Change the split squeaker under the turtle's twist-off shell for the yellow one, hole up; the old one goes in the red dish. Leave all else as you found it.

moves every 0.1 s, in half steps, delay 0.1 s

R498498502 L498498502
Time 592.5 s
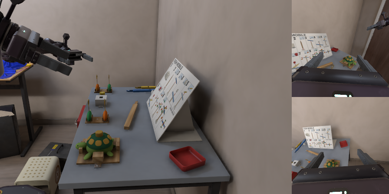C522 R451535397580550533532510406110e345547347 L425562522570507429429496430110e304570592

L498500502
hold
R498500500e496498501 Le500494498
Re492496501
Re492494503 Le498484498
Re492494503 Le498482498
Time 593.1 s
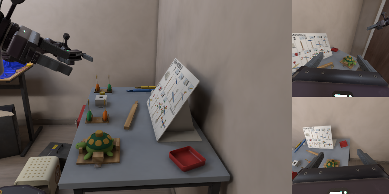C522 R451535397580550533532510406110e344546348 L425562522570507428429495430110e304569591

Re490490503 Le498480498
Re487490504 Le497478495
Re487488504 L496500499e497476495
Re485486506 Le499474496
Re483484506 Le499472496
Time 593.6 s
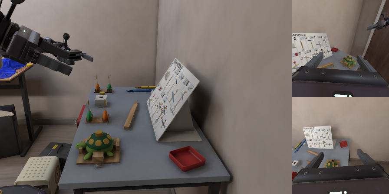C522 R451535397580550533532510406110e341543349 L425563522570507429429495430110e302562590

Re483482508 Le499468494
Re481482507 Le499468494
R496500501e481480507 Le501468494
Re481480507 Le501468494
Re481478509 Le503468494
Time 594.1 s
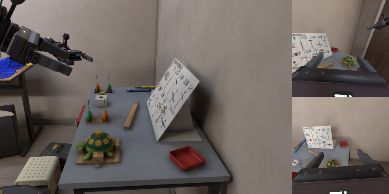C522 R451536397580550533532510406110e337539351 L425563522570507429429495430110e301554589

Re481476509 Le503468494
R498498500e483474508 Le503468494
Re483474508 Le505470495
Re483474508 Le505472495
Re485476510 Le505472493
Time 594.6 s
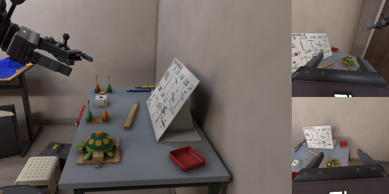C522 R451536397580550533532510406110e331532353 L425563522570507429429495430110e302546587

Re485474510 Le505470493
Re485470510 Le507470493
Re485468508 Le507470493
Re487470508 Le507472493
Re487470508 Le507472493
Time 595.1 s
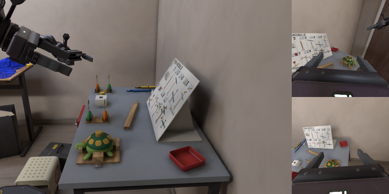C522 R451535397580550533532510406110e326523356 L425563522570507429429495430110e303536585

Re489470509 Le509472493
Re489468509 Le509472491
Re491470507 Le509476491
Re493476505 L498498500e507480495
Re495482503 Le506484497
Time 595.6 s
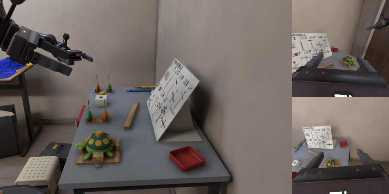C522 R451536397580550533532510406110e324516358 L425563522570507429429495430110e305529583

Re497486504 Le505488497
R498496500
Re500490502 Le502492498
R496496501
hold
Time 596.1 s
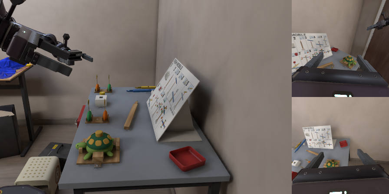C522 R451535397580550533532510406110e323513359 L425563522570507429429495430110e306526582

hold
hold
hold
B502500498
B508498491
B517496480
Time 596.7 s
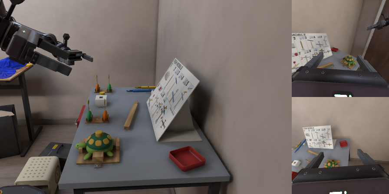C522 R451535397580550533532510406110e322513359 L425563522569507428429495430110e306526582

B527494468
B536492458
B543489450
L504500499 B548487445
B551487441
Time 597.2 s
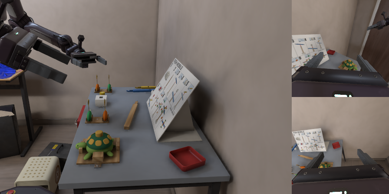C522 R457535375584550520517510402110e324513357 L450563503558507419419495442110e347526579

B551487440
B549487442
B545488447
B539490454
B532492463
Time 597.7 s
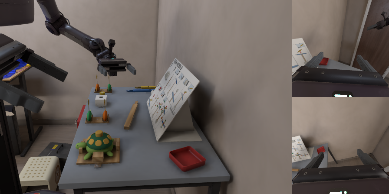C522 R460535345587550503498510401110e325513354 L478563471541507409409495459110e387526569

B523495473
B513497484
hold
hold
hold
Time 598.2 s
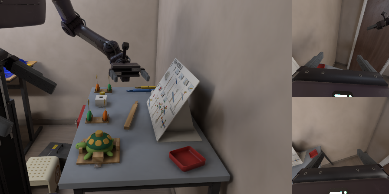C522 R458536331587550495489510401110e325513353 L488563455532507406406495467110e406526561

hold
hold
hold
hold
hold
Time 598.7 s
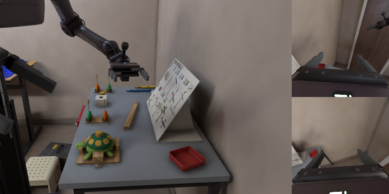C522 R459535331587550495489510401110e326513352 L488563456532507406406495467110e406526561

hold
hold
R498508516514508504500 L497502508502496502500
R500518530529516506494 L496506514505492507495
R499530552549528511500 L491510521510486514500
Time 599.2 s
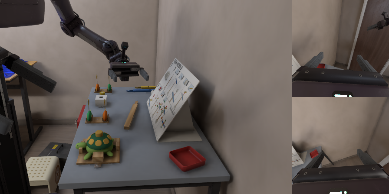C522 R458537334586552495485517403110e326514353 L488563457534509406406494465110e404525561

R496540572568540517489 L488514529514482516490
R495548584576548520500 L485518534515480520500
R496550588578554521496 L487518537515478520493
R496552588576558522500 L487520537517476521500
R496552586573560524495 L485520536517476521495
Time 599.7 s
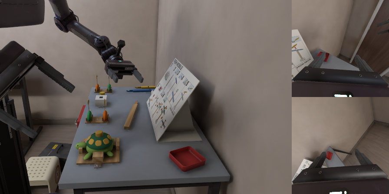C522 R458548352576564500449561440095e331519353 L485567464546526415415486450096e396520565

R496552586571564524500 L483518536517476521500
R496550588569568524496e548554533 L485518538517476521496
R494550588565570523500e548560547 L483520538515478520500
R496550588563572525495e547562557 L483520538515478520496
R496550588561574525500e545558573 L483518538517476523500
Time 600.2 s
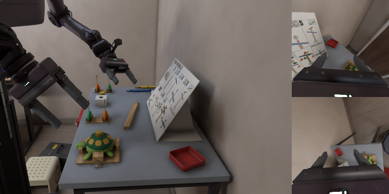C522 R458564378561579505425556535081e346535363 L481573475556551435434480428083e387514568

R496550586559576524496e536552588 L481518538517476523495
R496552586555578526500e525546600 L481518538517476521500
R496550588551580525496e512534605 L481518538517478521496
R496548588549582525500e497520584 L481518538517478521500
R494550588547584525496 L479518537517478521496
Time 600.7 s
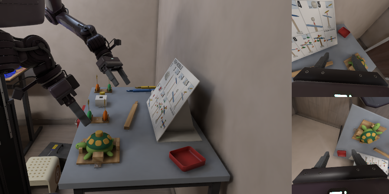C522 R458576400549587510463511592073e351545384 L477578485556570455454482413074e384512568

R494550586545584524500 L479518535517476523500
R495550584543586522496 L479518535517476523495e503516492
R497550582539586522500 L477516535517478521500
R497550580537586523496 L477516535517478521496
R497546580534584521500 L479514534517478521500
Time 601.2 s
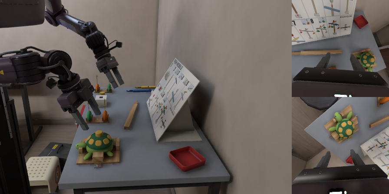C522 R458592426536592513551468580061e353547393 L471584496546587482479491403061e384515566

R498540574528576518500 L482512532516480518500
R497530552520556513500 L485510524510486514500
R497518534515536508500 L488506513507492509500
R496508514508518503500 L491502505
L494500499502498500500
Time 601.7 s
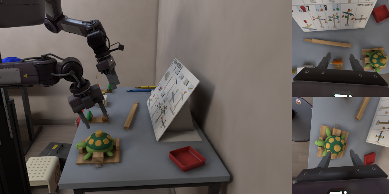C522 R458601442531594515588466533061e358548398 L468586503536593497493499400061e384523560

hold
R498498500500500500500
hold
hold
L498498500
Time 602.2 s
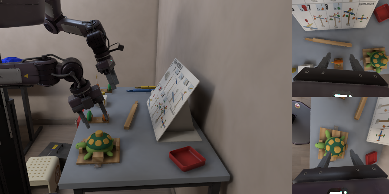C522 R458601442531594515588466532061e358548398 L467587503536593498494500400061e384523561

R498498498
hold
R497498495
hold
hold
hold
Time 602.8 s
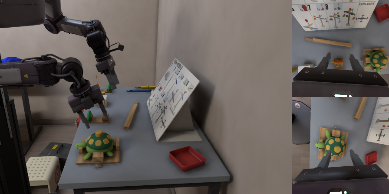C522 R458601442531594515588466532061e357548398 L467586503536593498494500400061e384523561

R498502500497500504497
R498506498495500509500
R500512498492500517500
R500516498489500521500
R500518498489500525500
R500520498488500529488
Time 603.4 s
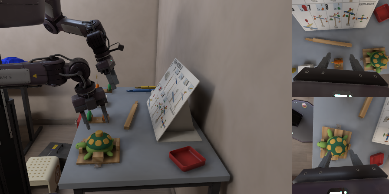C522 R458603442520598509592478534058e365548399 L467586503536593498494500400061e384523561

R498524498489500525500
R498528498490500517500
R498528498495500509500
R496524497
R496514497
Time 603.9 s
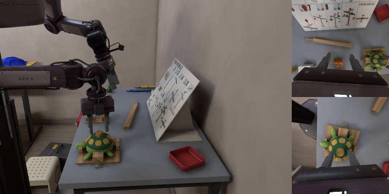C522 R459611441500600500594500535046e376548403 L468587503536593498494500400061e384523561

hold
hold
R500498500500500500460
R500498500500500500460
R498500500500500500460
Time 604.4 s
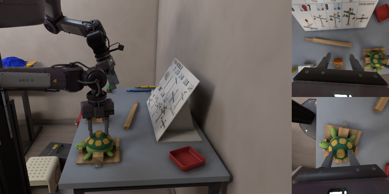C522 R458613441500600500594500535046e376548404 L467586503536593498494500400061e384523561

hold
R496498499500500500461
hold
hold
R498498498
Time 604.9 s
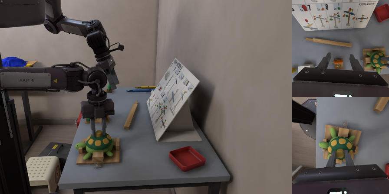C522 R458613441500600500594500535025e376548404 L468586503536593498494500400061e384523561

hold
hold
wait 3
R498498500500478500500
R498498500500452500500
R498498498500426500500
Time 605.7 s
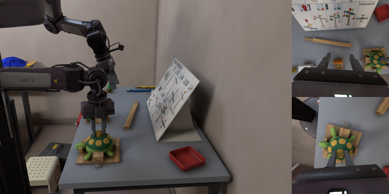C522 R458613442500600500589500545025e377548404 L467586503536593498494500400061e384523561

R499498496500404500500
R499498496500396500500
R499498496500396500500
R499498496500396500500
R499498496500396500500
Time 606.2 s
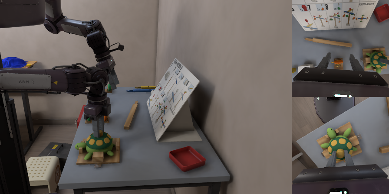C522 R458613442500600500510500600025e378548402 L468587503536593498494500400061e384523561

R498498498500396500500e527496496
R498498498500396500500
R498498498500396500500
R498498498500398502500
R498498498498398502500
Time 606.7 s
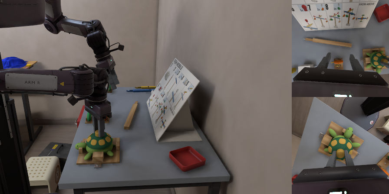C522 R459612442500600501428500570025e383547400 L468586503536593498494500400061e384523561

R496498497500396500500
R497498495500396500500
R499498496500398500500
R498498498500398500500e528490490
R498498498500398500500
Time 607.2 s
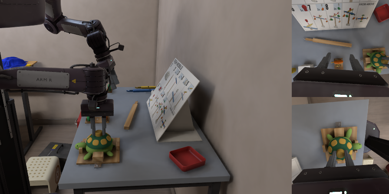C522 R458612441500600501405500469025e394544396 L468586503536593498494500400061e384523561

R498498500498398500500
R498498498500398500500
R498498498500398500500
R498498498500396500500
R498498498500396500500
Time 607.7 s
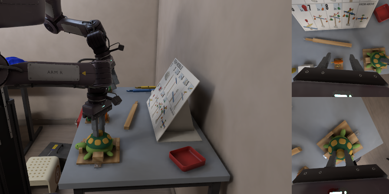C522 R458612441500600500464500407025e403540390 L468586503536593498494500400061e384522561

R498498498500398500500e531478482
R498498498498398500500
R498498498500398498500
R498498498500398500500
R500498498500396500500
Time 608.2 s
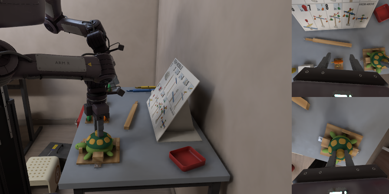C522 R458612441500600500558500418025e411533383 L467586503536593498494500400061e384522561

R500498498500396500500e525478491
R500498500500398498500
R498498500500398498500
R498496500500396498500e542456492
R500496502500396498500e562430492
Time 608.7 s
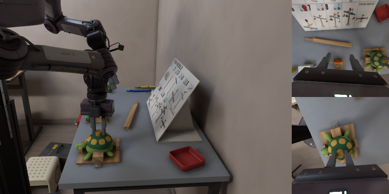C522 R458612441500600500599500514025e421524379 L468586503536593498494500400061e384522561

R500496500500400500500e568416501
R498498498500420500500e555424510
R498494498500442500500e539440511
R498482498500470500500e527452508
R496470497500490500500e522458503
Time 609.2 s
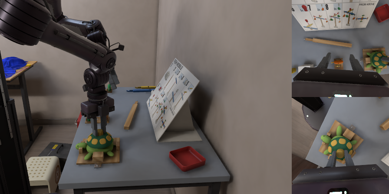C522 R459611441500600500571500570025e433508380 L468587503536593498494500400061e384522561

R496464499
R498466500
R498480500
hold
hold
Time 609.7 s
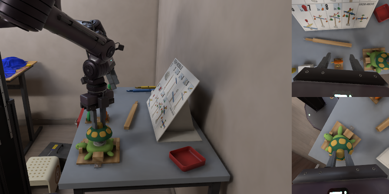C522 R458604441500600500570500572025e436501379 L467586503536593498494500400061e384522561

R498498500
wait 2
R497492492500512498500
R498484486501526496500
R499474476503542494500
R499468466503556494500 L497500495
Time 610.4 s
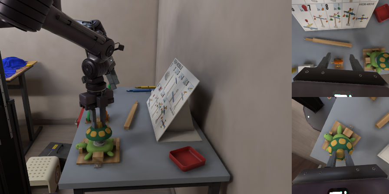C522 R459602439502600500579498561025e435500374 L468586503536593498494500400061e384522561

R497464459503566492500 L494500483
R500464458503572490500 L494500469
R500464458505576491500 L491502446500502502500
R500466458507576491500 L488506426
R500468458510574489500 L488510412500506502500
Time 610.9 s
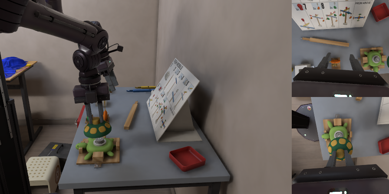C522 R459592428510599501599490499025e428500360 L466587494535594497493500400061e389528557

R500470458512572489500 L486516407502510502500
R500474458514572490500 L485520405502512502500
R500476458514574490500 L485522405499512504500
R500476458515574490500 L485526405499514504500
R499478460518572488500 L482528407499516504500
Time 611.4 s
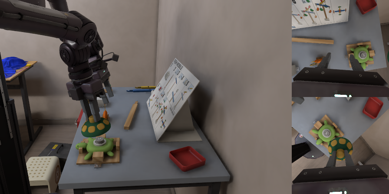C522 R459585418520598501578485440025e419500350 L463592471533594496485501401061e403535550

R499480462518566488500 L484532409499516506500
R501482466517558490500 L484538413499516506500
R499486476513542494500 L485540421499516504500
R500492486508526497500 L489540436499514504500e531514452
R501496496504514499500 L493536461499510504500
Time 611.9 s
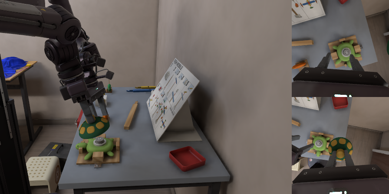C522 R460581408530595503531493405025e407500340 L459602447528596492470501405061e418541535

R498498502500504498500 L495526481500506502500
L497512494
R498498502 L498504500
hold
hold
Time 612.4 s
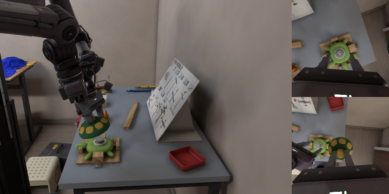C522 R460580407531595502526494404025e406500340 L458608441525596491466500406061e421542530

hold
L498498502
R497498504
hold
R497500504
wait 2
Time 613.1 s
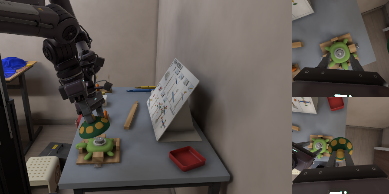C522 R460580408531595502526494404025e406501340 L458608441526596491466500406061e421542531

hold
L498510500499500496494
L500522500495500491487
L504536503495500489500
L501546504495500489500
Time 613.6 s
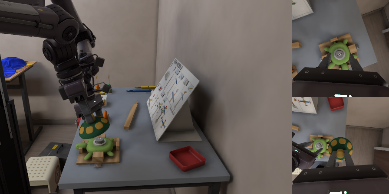C522 R460580408531595502526494404025e406501340 L459611441530595489466500406051e426540532

L501540504
L499526504499500496500
L496512499
hold
hold
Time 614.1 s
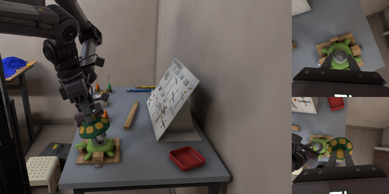C522 R460580408531595502526494404025e406501340 L459619441534593488466500406048e434537532

L498498502500500500460
L498498502500500500460
L498500502500500500460
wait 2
L500498502500500500463
hold
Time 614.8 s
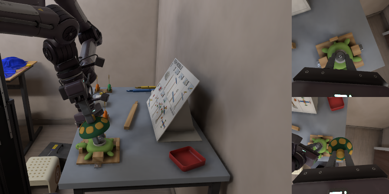C522 R460580408531595502526494404025e406501340 L459619441534593488466500406031e434537532

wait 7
L496498501
hold
hold
hold
L498486502
